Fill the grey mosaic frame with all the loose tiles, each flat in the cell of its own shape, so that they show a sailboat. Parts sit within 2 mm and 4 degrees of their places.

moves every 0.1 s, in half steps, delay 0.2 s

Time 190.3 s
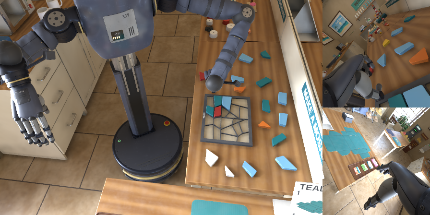C550 R404641360500600500536500407096t515488623i521606624m504606625r487607622l472604602e333637410 L548731481499596528495528404033t515486609i515421609m506457574r490460566l479461560e576646497

L478502549490408494500
L478504549490406492500
L477506552491406488500
L476508550490408486500
L478512548491412484500
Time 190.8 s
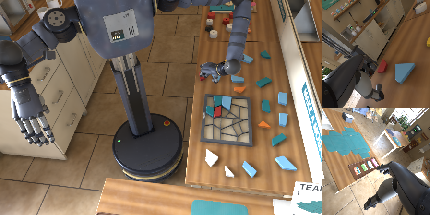C550 R404641360500600500536500407096t515488623i521606624m504606625r487607622l472604602e333637410 L542731495485598514573521434033t515486609i515421609m506457574r490460566l479461560e577636523

L483518536493434481500
L489520522495460483500
L494512510497480490500
hold
hold
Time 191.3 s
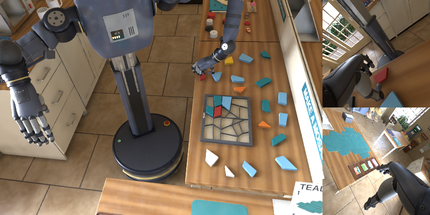C550 R403641361500600500536500407096t515488623i521606624m504606625r487607622l472604602e333637410 L537735505495600501600505492033t515486609i515421609m506457574r490460566l479461560e573622540

hold
L498514501t501496498i501504499
L498526501499502498500t501495498i501505499
L499528498t501495498i501504499
L500522500t501494499i501505499
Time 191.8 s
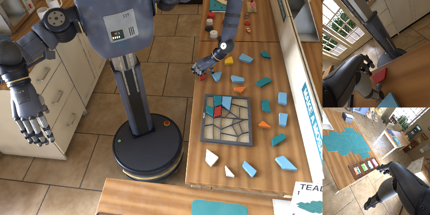C550 R404641360500600500536500407096t515488623i521606624m504606625r487607622l472604602e333636410 L536737505497600500600503497031t516486608i516421609m506457574r490460566l479461560e573623539

L500512500i500506500
Li500505500
Li500505500
Lt500499500i501505500
Lt500497500i501505500
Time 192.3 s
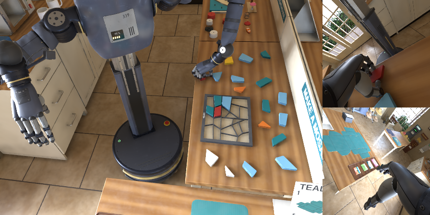C550 R404641360500600500536500407096t515488623i521606624m504606625r487607622l472604602e333637410 L536742505498600500600502497019t517478606i517430608m506457574r490460566l479461560e574626537

Lt500496500i500501500
Lt500499500i500502499
Lt500497499i500504498m500500498r500499498l500500498
Lt500495498i501507497m500500497r500500497
Lm500500497r500500497l501500497
L500498500t500494498i501508497m500500497r500500497
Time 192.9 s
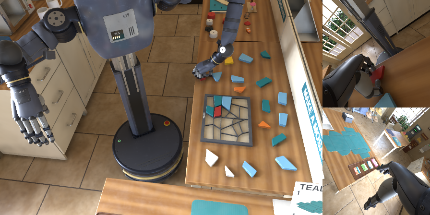C550 R404641360500600500536500407096t515488623i521606624m504606625r487607622l472604602e333637410 L536742505498600500600502497015t517475607i517434608m506457573r490460565l479461559e574626537

L500492500m500500497r500500497l501499498
L499484498500498500500m500500497r500500497l500500498
L501474489500488500500
L503466474501472502500m500500497r500499497l500500498
L507468448501444502500
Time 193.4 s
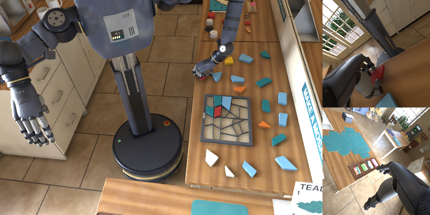C550 R404641360500600500536500407096t515488623i521606624m504606625r487607622l472604602e333637410 L536739505498600500600502498015t517475607i517434608m506457568r490460561l479460555e574625538

L509476427501422502500
L509488421502412501500m500499497r500499498l500499498
L511498418502410501500
L510500416501410504500
L510500416501408504500m500499499r500499499l500499499
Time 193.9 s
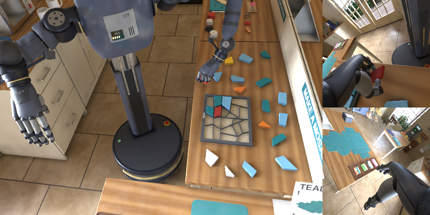C550 R404641360500600500536500407096t515488623i521606624m504606625r487607622l472604602e333637410 L539733488497600500581503559015t517475607i517434608m506456564r490459558l478459552e572620541

L508500417502408501500
L508498417502410501500
L510496414502410501500
L510498414505410503500
L510500416505410503500e512566437
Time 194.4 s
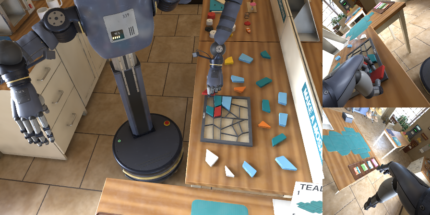C550 R404641360500600500536500407096t515488623i521606624m504606625r487607622l472604602e333637410 L541733465494600499507502600015t517475607i517434608m506455563r490458556l478458551e574626537

L511500418505410503500
L509502419505408503500
L508500417507408502500
L508502417507410502500
L507506419507414502500
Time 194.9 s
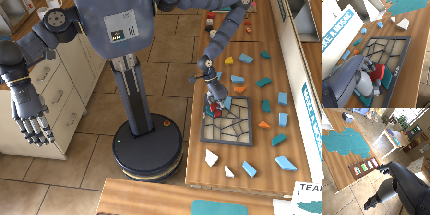C550 R404641360500600500536500407096t515488623i521606624m504606625r487607622l472604602e333637410 L544734442491600497428496570015t517475607i517434608m506455563r490458556l478458551e577643518

L502510439507436502500e472550412
L500510463504460501500e480526441
L502504483
L501500498499496498500
hold
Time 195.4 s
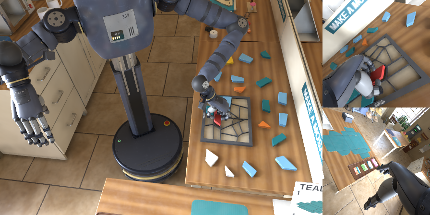C550 R404641360500600500536500407096t515488623i521606624m504606625r487607622l472604602e333637410 L546736426491600497402491517015t517475607i517434608m506455563r490458556l478458551e571659494

hold
L498510501
L498520501
L498518501
L499510502
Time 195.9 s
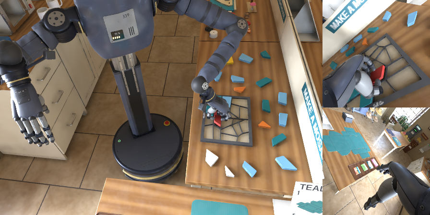C550 R404641360500600500536500407096t515488623i521606624m504606625r487607622l472604602e333637410 L546737426491600497402492517015t517475607i517434608m506455563r490458556l478458551e570659493

L503506503
hold
L500504500503500489500
L496508499507500479500
L498506499506498484500
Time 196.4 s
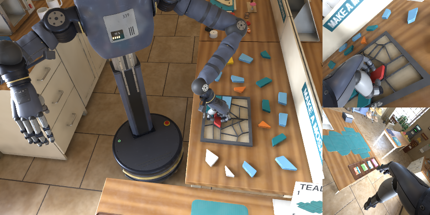C550 R404641360500600500536500407096t515488623i521606624m504606625r487607622l472604602e333637410 L546739427491600497402492517015t517475607i517434608m506455563r490458556l478458551e570661493

hold
hold
hold
L500500500t500497499i500504499
L500498500t499500500i500501500
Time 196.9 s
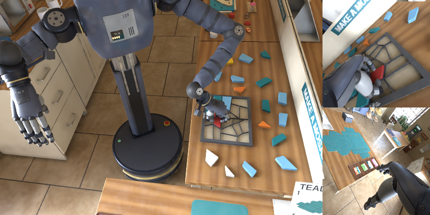C550 R404641360500600500536500407096t515488623i521606624m504606625r487607622l472604602e333637410 L546740426502600500401502516016t517475607i517434608m506455563r490458556l478458551e567664489

L500488500t500502500i500499500
L500478500t500503500i500497500
L500474500t500504500i500496500
L501478504t499507500i499491499m500501503r500501502l500501501
L509478516500496500500t498512507i498485508m500501506r500501504l500500503
L518478536500490500500t498512510i498486510l500501504
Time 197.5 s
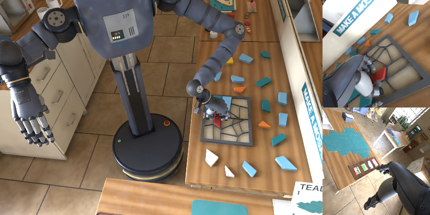C550 R404641360500600500536500407096t515488623i521606624m504606625r487607622l472604602e333637410 L546736426502600500401502516020t517478607i517431608m506455563r490458556l478458551e568662490

L536484571500482500500m500500506r500501506e525468553
L551488602500474500500t499503504m500500505l501502505
L558492613500470500500i500500501m500501505r500501505l501502503
L558498615500470500500t500501501r500500502l501501503
L558500615500470500500r500500502
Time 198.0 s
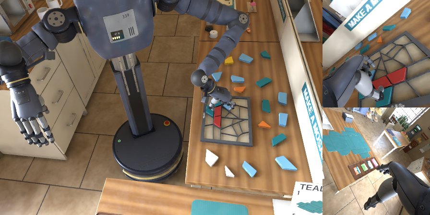C550 R404641360500600500536500407096t515488623i521606624m504606625r487607622l472604602e333637410 L554731441502600500400502503042t515492617i515414618m506456571r490460563l478460556e573655502

L556500613501470502500l500500501
L556500613501470502500l500500501
L558500613502470499500
L558500613502470499500
L558500613500470500500
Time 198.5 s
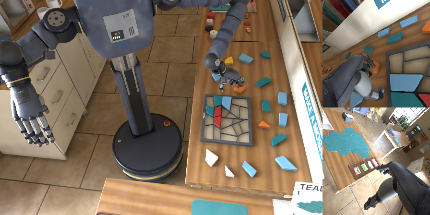C550 R404641360500600500536500407096t515488623i521606624m504606625r487607622l472604602e333637410 L570731473501600500403501474042t515493618i515414619m506457574r490460566l479461559e576639525

L558498615500470500500
L558498615500470500500
L558500613500470500500
L558500613502470499500e485456527
L556502615502470499500e485466523
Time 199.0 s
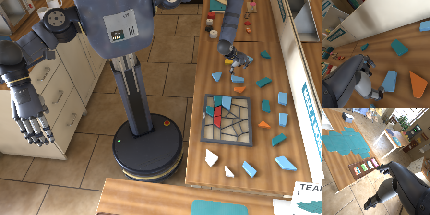C550 R404641360500600500536500407096t515488623i521606624m504606625r487607622l472604602e333637410 L586731505501600500415501447042t515493618i515414619m506457574r490460566l479461560e573620539

L554506607500470500500e490476515
L541512580500478500500
L525514547500488500500
L510510522502494499500
hold
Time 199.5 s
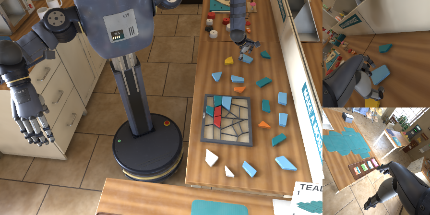C550 R404641360500600500536500407096t515488623i521606624m504606625r487607622l472604602e333637410 L601733534501600500432501427042t515493618i515414619m506457574r490460566l479461560e570612543

hold
hold
hold
hold
L500518500t500495493i500505493
L500536500
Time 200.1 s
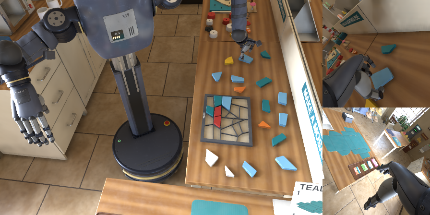C550 R404641360500600500536500407096t515488623i521606624m504606625r487607622l472604602e333637410 L602734536501600501434502425042t515493618i515414619m506457574r490460566l479461560e571613543

L501538502t501495492i501504492
L501530502t501496494i501504494
L500516500t501496496i501504496
Lt501496497i501504498
L498500501500502500500t501496499i501505500
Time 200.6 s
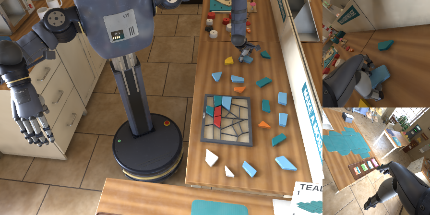C550 R404641360500600500536500407096t515488623i521606624m504606625r487607622l472604602e333637410 L602741537501600501434502425032t515486609i516421609m506457574r490460566l479461560e573619540

Lt501495499i501505500
L500500500t500498500i500501500
Lt500496499i500503498m500500498r500500498l500500498
Lt500494499i500505498m500500497r500500497l501500497
Li501506498m500500497
Lt500493499i501507499m500500497r500500497l501499497
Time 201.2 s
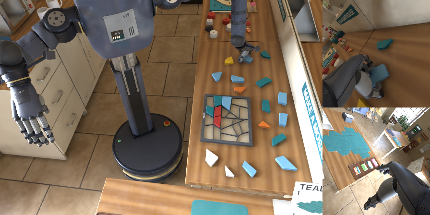C550 R404641360500600500536500407096t515488623i521606624m504606625r487607622l472604602e333637410 L602742536501600501433502426026t516482607i516425607m506457573r490460565l479461559e573619540

Lm500500497r500500497
L500498500m500500497l500500498
L500492500m500500497r500500497l500500498
L499482498499502502500
L497470488494512508500m500500497r499500497l500499498
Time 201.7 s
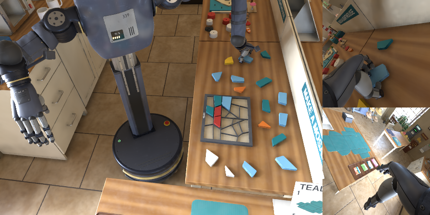C550 R404641360500600500536500407096t515488623i521606624m504606625r487607622l472604602e333637410 L602742536501600501433502426026t516482607i516425608m506457568r491460561l479460555e573619540

L492460471489528513500
L486460442488556518500
L479468417491580519500m500499498r500499498l500499499
L474482405495588518500
L473492402497590518500
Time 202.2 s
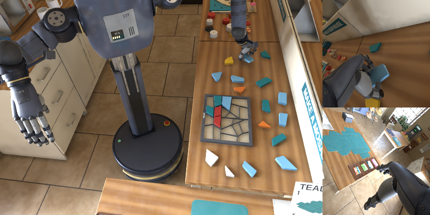C550 R404641360500600500536500407096t515488623i521606624m504606625r487607622l472604602e333637410 L599733527489599496414488451026t516482607i516425608m506457565r490460558l479459552e570610544

L475496401500592516500t501493498m500499499r500498499l500499499
L473498402501592512500
L471498400500592508500
L471498402500590506500
L473500408499586502500
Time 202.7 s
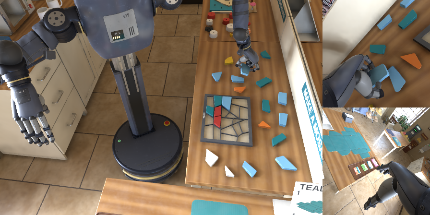C550 R404641360500600500536500407096t515488623i521606624m504606625r487607622l472604602e333637410 L591731500477597512410474534026t516481607i516425608m506455563r490458556l478458551e571608542

L472502414496582499500
L476502426494570500500
L482502441494556500500
L484500450491550498500
L483500453492548500500
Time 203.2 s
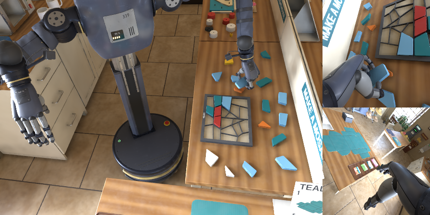C550 R404641360500600500536500407096t515488623i521606624m504606625r487607622l472604602e333637410 L585731479488597523453474585026t517481607i516425608m506455562r490457556l478458551e574614536

L485504454492546500500e506524490
L486506458490544501500
L487508460490542503500
L488504456490542503500
L487508460486540504500
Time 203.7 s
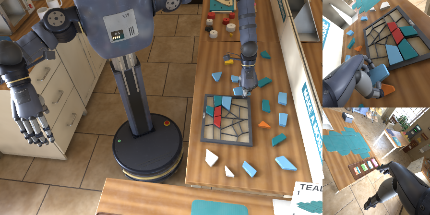C550 R404641360500600500536500407096t515488623i521606624m504606625r487607622l472604602e333637410 L581733464498598518499482598026t517481607i516425608m506455562r490457556l478458551e575622533

L489514466481534505500
L492514477483524505500
hold
L499502498
hold
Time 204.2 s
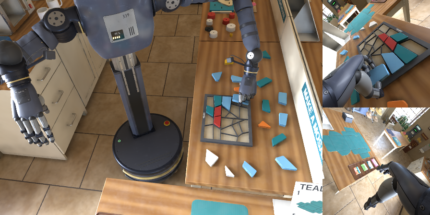C550 R404641360500600500536500407096t515488623i521606624m504606625r487607622l472604602e333637410 L578736455498600506528495596026t517481607i516425608m506455562r490457556l478458551e574637534

hold
L498508501499502498500
L498516501501504498500
L498516501501502498500
L499510498
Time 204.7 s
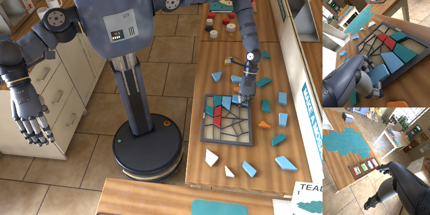C550 R404641360500600500536500407096t515488623i521606624m504606625r487607622l472604602e333637410 L577737455498600505530496595026t517481607i516425608m506455562r490457556l478458551e574638534

L501504498
L501502498
L499504498491500498500
L499508502487500497500
L499506502491500496500
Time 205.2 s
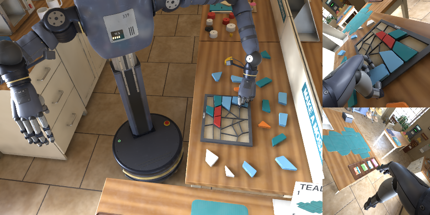C550 R404641360500600500536500407096t515488623i521606624m504606625r487607622l472604602e333637410 L578739454499600506530495595026t517481607i516425608m506455562r490457556l478458551e573641534

L499504502498500499500
hold
Lt499494499i501507498
hold
Le494516508
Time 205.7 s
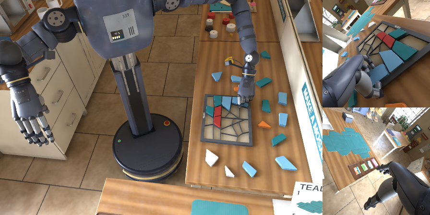C550 R404641360500600500536500407096t515488623i521606624m504606625r487607622l472604602e333637410 L578740454501600499530501595026t517481607i516425608m506455562r490457556l478458551e573641535

Le488526516
Le484528519
L500504500e481534520
Le477542521
Le472548520
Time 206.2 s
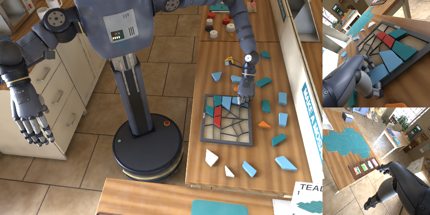C550 R404641360500600500536500407096t515488623i521606624m504606625r487607622l472604602e333637410 L578740454501600499530501595026t516482607i516425608m506455562r490457556l478458551e571645538

Le468552519
Le465554518
Le461560515
Lt500494499i501506498e457562510
L500500500t500498499i500502499e468546505
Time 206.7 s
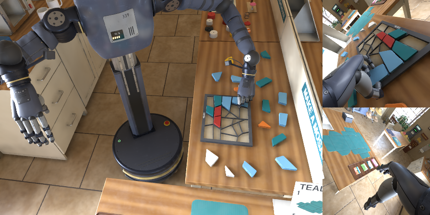C550 R403641360500600500536500407096t515488623i521606624m504606625r487607622l472604602e333637410 L578740454501600499530501595026t516482607i516425607m506455562r490457556l478458551e563657544

L500496500t500501500i500499500e482524503
L500492500t499502500i500498500e492508502
L500488500t500504502i500497500
L500486500t499505503i499496502
L502482501t500504504i499495505m500501505r500500503l501502503
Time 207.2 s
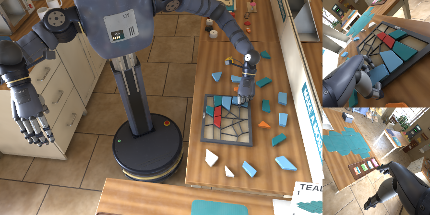C550 R404641360500600500536500407096t515488623i521606624m504606625r487607622l472604602e333637410 L578739454501600499530501595029t515483607i516424607m506455562r490457556l478458551e556667545

L525482530m500502507r500501504l501503504
L549486565501498502500t500501502m500501508r500502507l500501504
L529494592499496502500m500500506r500501504l500501502
L491502602499494502500m500500505r500499503l500500502
L480502572r500500502
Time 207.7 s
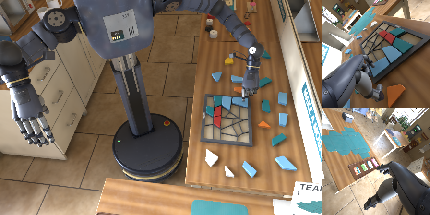C550 R404641360500600500536500407096t515488623i521606624m504606625r487607622l472604602e333637410 L584735464501600499529501596036t515488611i515418612m506457570r490459562l478460555e556663549

L491500527l500500502
Lr500500502
L501502496r500500502l500500502
L501502498t500498497i500503496r500501502l501501502
L500510500t501495495i501505495
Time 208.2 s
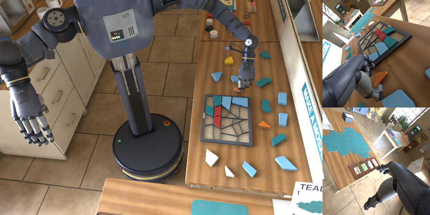C550 R403641360500600500536500407096t515488623i521606624m504606625r487607622l472604602e333637410 L582735476500600498527502596036t515488612i515418612m506457574r490459565l478460557e548662560

L499518498i501505496
L499522498t501497497i501504498
L499522498t501495499i501505500
L499520498i501505500
L500516500t500496500i500505500
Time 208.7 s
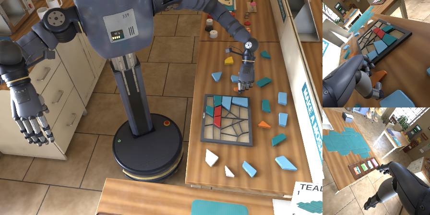C550 R404641360500600500536500407096t515488623i521606624m504606625r487607622l472604602e333637410 L582739476500600498527502596027t516483607i516424607m506457574r490460566l479461559e548664558

L500510500t500497500i500505500
Li500505500
Li500505500
Lt501497500i501505500
Lt501496500i501505500
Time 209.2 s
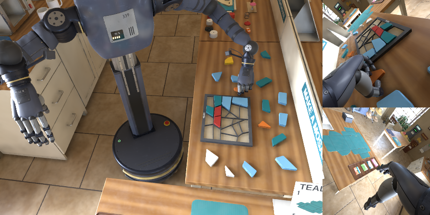C550 R404641360500600500536500407096t515488623i521606624m504606625r487607622l472604602e333637410 L582742475500600498527502596018t517477607i517433608m506457574r490460566l479461559e548666557

Lt500500499i500501500
Lt500498499i500502499r500500499
Lt500496498i501504497m500500497r500500497l500499498
Lt500494498i501506497l501500497
Lm500500497r500500497l501500497
Lt500495498i501508497m500500497r500500497l501500497
